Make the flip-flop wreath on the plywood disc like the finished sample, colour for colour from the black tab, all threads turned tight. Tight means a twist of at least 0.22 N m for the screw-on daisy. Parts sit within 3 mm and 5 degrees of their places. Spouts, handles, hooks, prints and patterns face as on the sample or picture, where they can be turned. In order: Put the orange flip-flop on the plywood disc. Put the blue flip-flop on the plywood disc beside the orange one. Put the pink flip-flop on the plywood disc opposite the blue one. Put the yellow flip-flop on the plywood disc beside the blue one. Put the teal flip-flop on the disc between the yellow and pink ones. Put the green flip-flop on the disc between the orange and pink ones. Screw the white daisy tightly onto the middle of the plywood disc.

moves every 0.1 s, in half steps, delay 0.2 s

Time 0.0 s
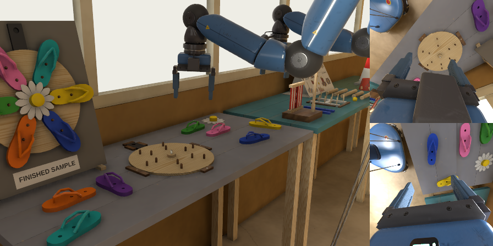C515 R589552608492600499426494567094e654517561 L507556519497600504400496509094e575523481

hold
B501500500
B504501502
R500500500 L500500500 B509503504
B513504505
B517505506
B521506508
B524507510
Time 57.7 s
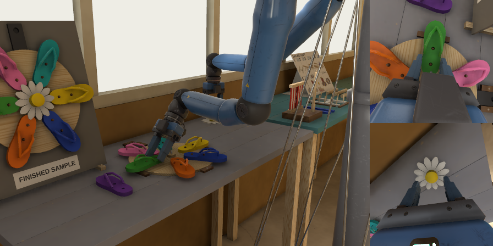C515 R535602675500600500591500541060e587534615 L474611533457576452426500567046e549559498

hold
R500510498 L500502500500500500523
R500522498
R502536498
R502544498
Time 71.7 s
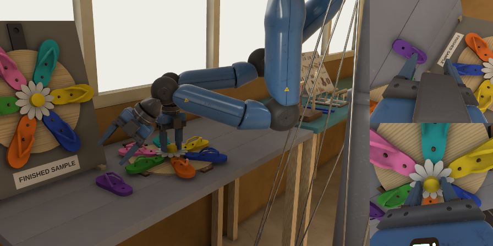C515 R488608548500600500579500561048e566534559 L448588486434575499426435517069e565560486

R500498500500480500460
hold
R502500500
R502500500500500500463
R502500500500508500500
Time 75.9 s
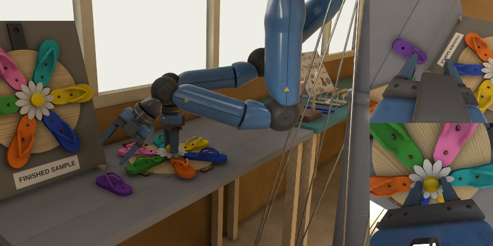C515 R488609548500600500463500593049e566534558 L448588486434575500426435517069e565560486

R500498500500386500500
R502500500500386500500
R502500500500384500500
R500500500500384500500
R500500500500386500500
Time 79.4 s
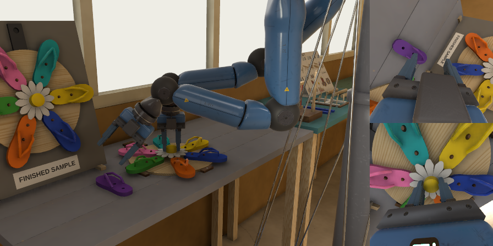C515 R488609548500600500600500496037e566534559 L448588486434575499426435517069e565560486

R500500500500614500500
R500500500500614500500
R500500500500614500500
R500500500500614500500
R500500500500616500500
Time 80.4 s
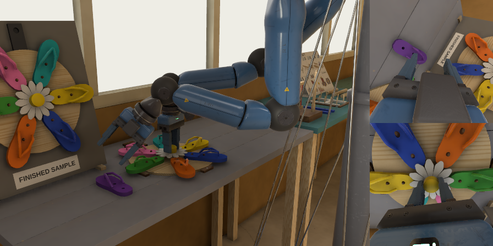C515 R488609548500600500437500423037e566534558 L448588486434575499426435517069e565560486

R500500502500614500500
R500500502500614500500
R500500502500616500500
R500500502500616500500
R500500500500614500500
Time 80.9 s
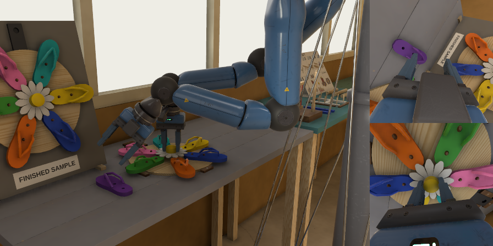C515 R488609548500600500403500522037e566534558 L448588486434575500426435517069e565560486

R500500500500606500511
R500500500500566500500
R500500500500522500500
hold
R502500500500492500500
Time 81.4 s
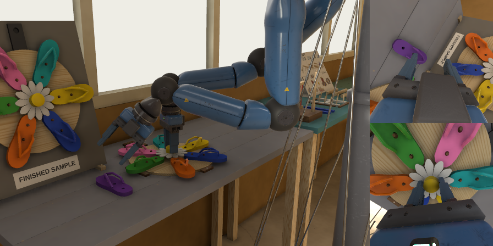C515 R488609548500600500461500592046e566533558 L448588486434575500426435517069e565560486

R502500500500452500500
R500498500500408500500
R500498500500390500500
R500500500500388500500
R500500500500386500500
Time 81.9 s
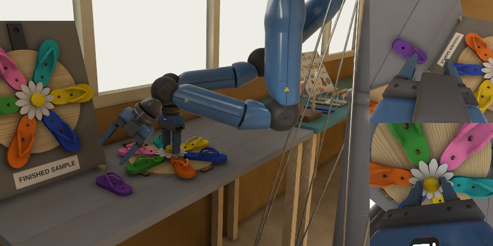C515 R488609548500600500432500573048e566533558 L448588486434575499426435517069e565560486

R500498500500386500500
R500500500500386500500
R502500500500386500500
R500498500500386500500
R500500500500386500500
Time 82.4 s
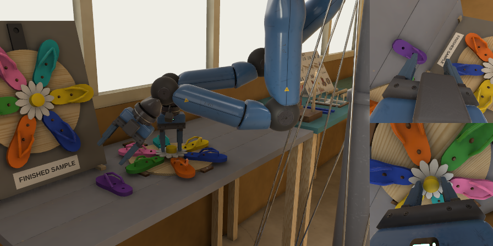C515 R488609548500600500404500473048e566533558 L448588486434575499426435517069e565560486

R500500500500386500500
R502500500500386500500
R500500500500388500500
R500500500500386500500
R500498500500386500500
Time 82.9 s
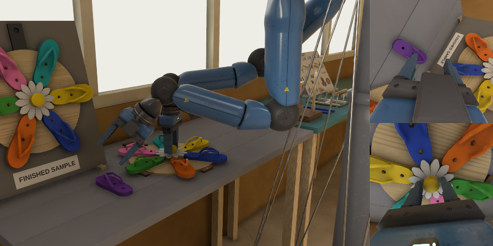C515 R488609548500600500480500402048e566534558 L448588486434575499426435517069e565560486

R500498500502388500500
R500500500502388500500
R500500500500386500500
R500500500500386500500
R502500502500386500500
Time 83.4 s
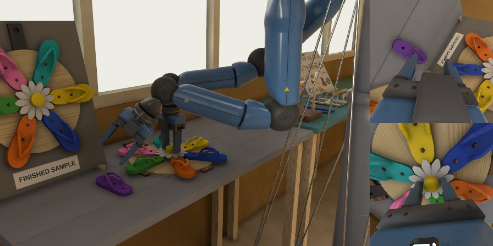C515 R488609548500600500578500437048e566533558 L448588486434575499426435517069e565560486

R502498500500386500500
R500498500500386500500
R500500500500388500500
R500500500500400500460
R500500500500438500460
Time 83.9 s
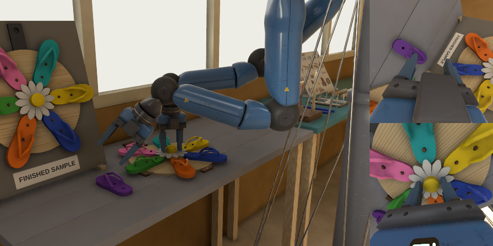C515 R488609548500600500591500541048e566534558 L448588486434575499426435517069e565560486

R500500500500474500460
hold
R500498500500500500461
hold
hold
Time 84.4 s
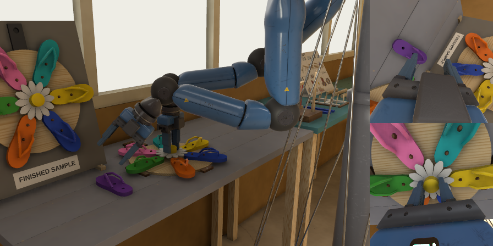C515 R488609548500600500560500580037e566534558 L448588486434575499426435517069e565560486

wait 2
R500498500500548500500
R500498500500598500500
R500498500500612500500
R500498500500612500500
R500498500500614500500
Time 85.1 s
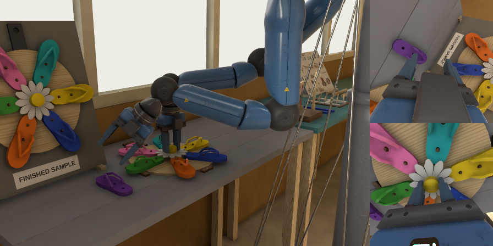C515 R488609548500600500585500553037e566534558 L448588486434575499426435517069e565560486

R500498500500614500500
R500498500500614500500
R500498500500614500500
R500498500500612500500
R500498500500612500500
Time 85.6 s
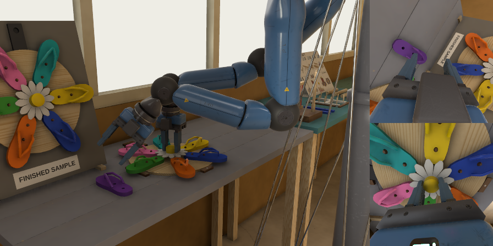C515 R488609548500600500586500449037e566534558 L448588486434575499426435517069e565560486

R500498500500614500500
R500498500500614500500
R500498500500614500500
R500498500500614500500
R500498500500614500500
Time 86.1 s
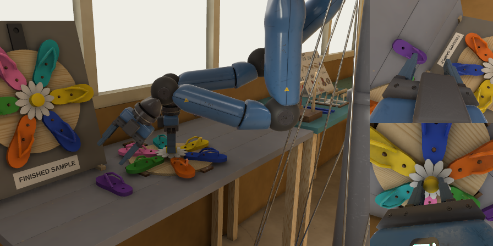C515 R488609548500600500494500400037e566534558 L448588486434575499426435517069e565560486

R500498500500614500500
R500498500500612500500
R500498500500612500500
R500498500500614500500
R500498500500614500500
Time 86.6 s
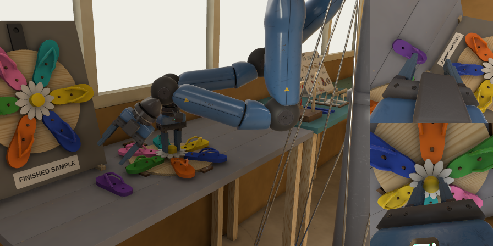C515 R488609548500600500408500460037e566534558 L448588486434575499426435517069e565560486

R500498500500612500500
R500498500500612500500
R500498500500614500500
R500498500500606500511
R500498500500566500500
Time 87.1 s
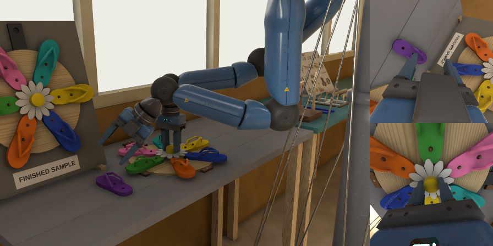C515 R488609548500600500422500563037e566533558 L448588486434575499426435517069e565560486

hold
hold
R502500500500492500500
R502500500500454500500
R502500500500414500500
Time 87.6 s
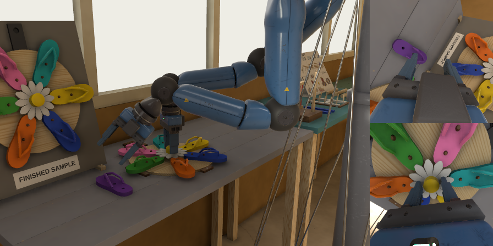C515 R488609548500600500463500593048e566533558 L448588486434575499426435517069e565560486

R500500500500396500500
R500500500500394500500
R500500500500394500500
R502500500500394500500
R500500500500392500500
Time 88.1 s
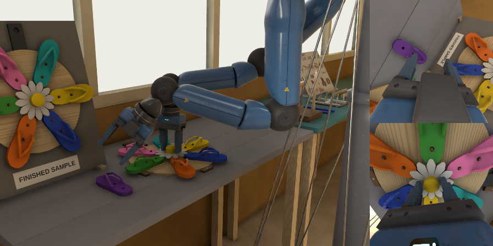C515 R488609548500600500409500542048e566533558 L448588486434575499426435517069e565560486

R500500500500392500500
R500498500500394500500
R502498502500394500500
R500500500500394500500
R500500500500392500500
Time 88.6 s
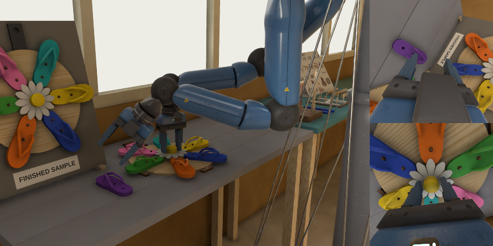C515 R488609548500600500418500443048e566534558 L448588486434575499426435517069e565560486

R500498500500392500500
R500500500502394500500
R500500500502394500500
R502500500500392500500
R502500500500392500500
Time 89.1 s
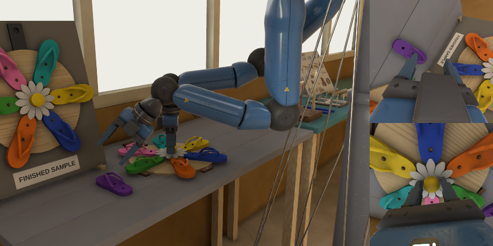C515 R488609548500600500506500400048e566533558 L448588486434575499426435517069e565560486

R500498500500394500500
R500498500500394500500
R500500500500392500500
R500500500500392500500
R500498500500394500500
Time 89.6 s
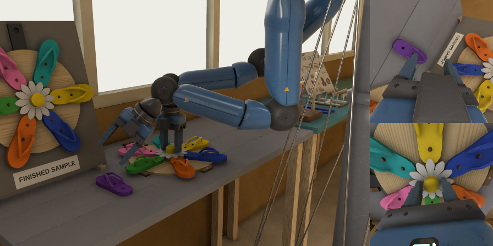C515 R488609548500600500589500454048e566534558 L448588486434575499426435517069e565560486

R500500500500394500500
R500500500500394500500
R500498500500396500500
R500500500500406500460
R500500500500440500460
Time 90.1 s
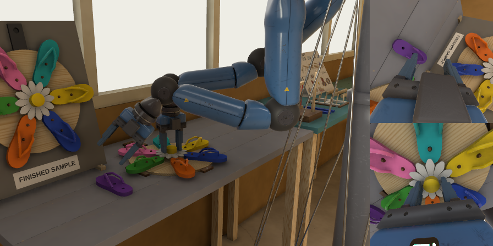C515 R488609548500600500585500553048e566533558 L448588486434575499426435517069e565560486

R500500500500476500460
hold
R502498500500498500460
hold
hold
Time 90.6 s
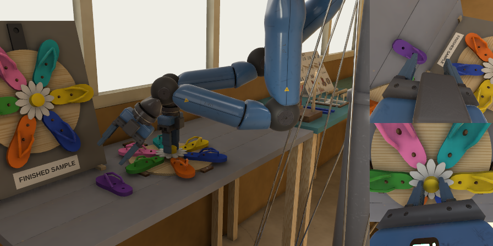C515 R488609548500600500551500586037e566533558 L448588486434575499426435517069e565560486

hold
R500498500
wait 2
R500498500500550500500
R500498500500600500500
R500498500500614500500
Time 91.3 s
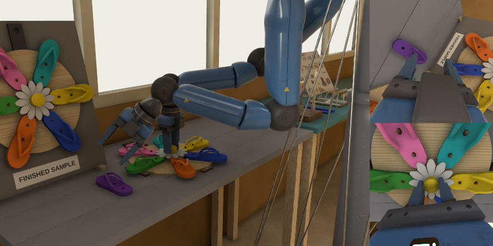C515 R488609548500600500555500583037e566533558 L448588486434575499426435517069e565560486

R500498500500614500500
R500498500500614500500
R500500500500614500500
R500498500500614500500
R500498500500614500500
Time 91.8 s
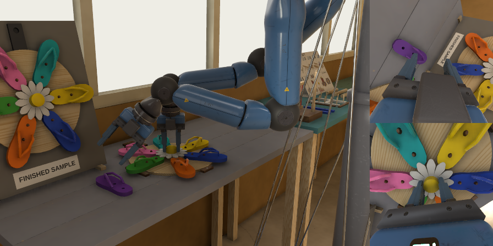C515 R488609548500600500599500489037e566534558 L448588486434575499426435517069e565560486

R500498500500614500500
R500498500500614500500
R500498500500614500500
R500498500500616500500
R500498500500616500500
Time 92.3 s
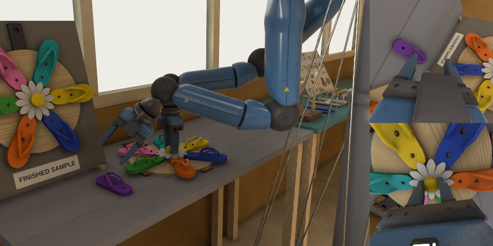C515 R488609548500600500535500406037e566534558 L448588486434575499426435517069e565560486

R500498500500614500500
R500498500500614500500
R500498500500614500500
R500498500500614500500
R500498502500614500500
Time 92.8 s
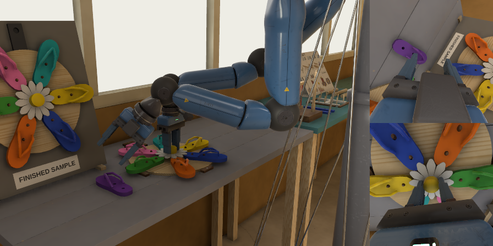C515 R488609548500600500432500427037e566534558 L448588486434575499426435517069e565560486

R500498502500614500500
R500498500500612500500
R500498500500598500500
R500498500500582500500
R500498500500566500500
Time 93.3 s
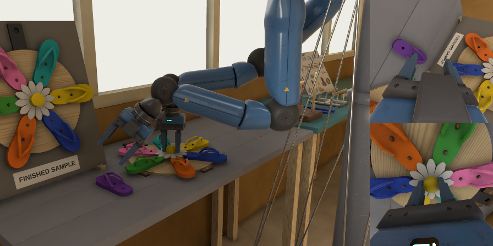C515 R488609548500600500403500525037e566533558 L448588486434575499426435517069e565560486

R500498500500550500500
R500498500500536500500
R502498500500528500500
R502498500500522500500
R502498500500516500500
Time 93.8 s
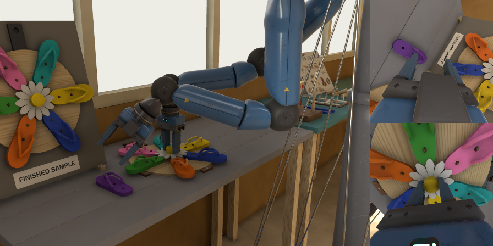C515 R488609548500600500428500569037e566533558 L448588486434575499426435517069e565560486

R500498500500510500500
hold
hold
R500498500500504500524
hold
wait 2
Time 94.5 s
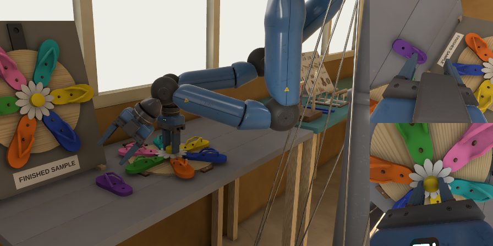C515 R488609548500600500433500574036e566533558 L448588486434575499426435517069e565560486

hold
hold
R502494502
R502482502
R506470501499500504500
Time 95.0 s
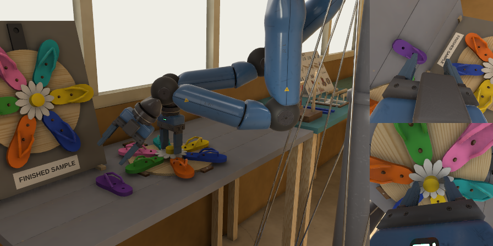C515 R488609548500600500434500575061e566533558 L448588486434575500426435517069e565560486

R518460501498498512500
R529456504499496518500
R539460505498496527500
R543466506497496535500
R545468506495494539500
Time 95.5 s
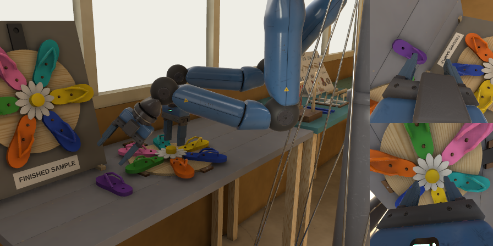C515 R492601549491600499434495575061e576543560 L448589486434575500426435517069e565560486

R555462506496494543500
R572454510497492547500
R589448512500490540500
R603448514503490524500
R605452513506490511500
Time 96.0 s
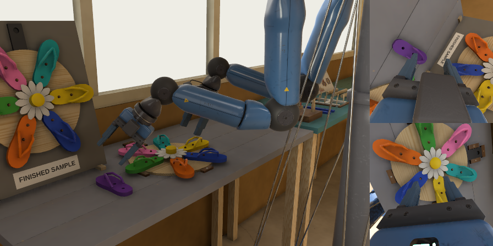C515 R507590551455589494436472572061e610558564 L448589486434575500426435517069e565560486

R595460513505490509500
R578468509504492512500
R558474508502494514500
R537482505502496512500
R519490503501498506500
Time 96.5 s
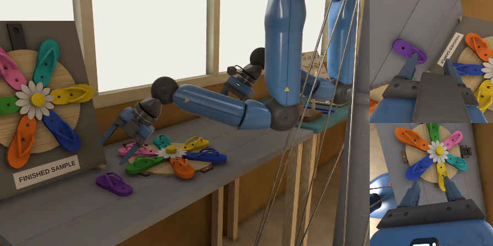C515 R533577554441581492435459565061e641560568 L448588486434575500426435517069e565560486

R506496501
R502500500
R500500500500500500500
R500500500
hold
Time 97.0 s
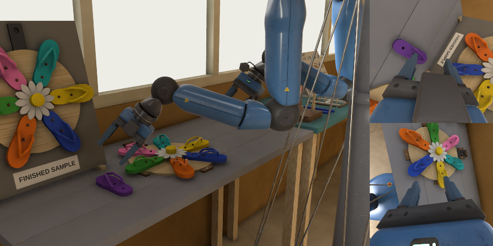C515 R538575555437577492437455563061e649559569 L448588486434575499426435517069e565560486

hold
hold
hold
hold
hold
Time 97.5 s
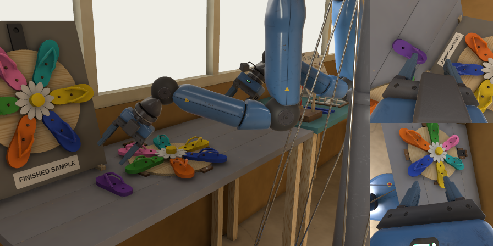C515 R538575555437577492437455563061e649559569 L448588486434575499426435517069e565560486

hold
hold
hold
hold
hold
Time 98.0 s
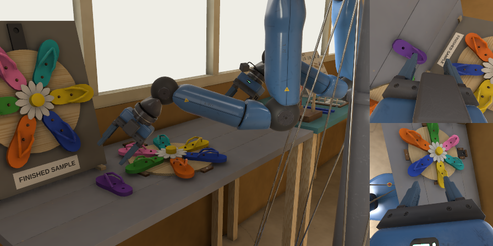C515 R538575555437577492437455563061e649559569 L448588486434575499426435517069e565560486

done
